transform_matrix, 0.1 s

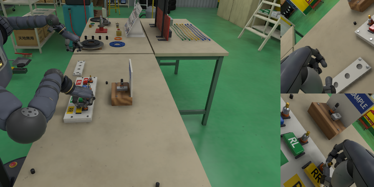R 445 -86 40, 5 2 -100, 96 29 5, 3, tips 18 34 106, 19 58 109, 6 45 63, -10 43 56, -22 42 51. L 400 418 123, 5 -1 -100, -96 26 -5, 14, tips 17 -27 106, 18 -67 108, 7 -44 74, -10 -40 66, -21 -39 60. Base. Camera 478 -926 621, 22 82 -52, 97 -24 3
right matrix: -0.287 0.957 0.050 0.445 0.958 0.286 0.020 -0.086 0.005 0.054 -0.999 0.040; gripper: 0.003; thumb: 0.018 0.034 0.106; index: 0.019 0.058 0.109; middle: 0.006 0.045 0.063; ring: -0.010 0.043 0.056; little: -0.022 0.042 0.051
left matrix: -0.263 -0.963 0.054 0.400 -0.965 0.263 -0.009 0.418 -0.005 -0.055 -0.998 0.123; gripper: 0.014; thumb: 0.017 -0.027 0.106; index: 0.018 -0.067 0.108; middle: 0.007 -0.044 0.074; ring: -0.010 -0.040 0.066; little: -0.021 -0.039 0.060
base: 0.000 0.000 0.000

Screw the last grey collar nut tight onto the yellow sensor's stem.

right matrix: 0.040 0.998 0.055 0.444 0.999 -0.040 -0.006 -0.086 -0.004 0.056 -0.998 0.040; gripper: 0.000; thumb: 0.019 0.041 0.103; index: 0.020 0.049 0.103
left matrix: -0.263 -0.963 0.054 0.401 -0.965 0.263 -0.010 0.419 -0.005 -0.055 -0.998 0.123; gripper: 0.013; index: 0.017 -0.067 0.108; middle: 0.007 -0.044 0.073
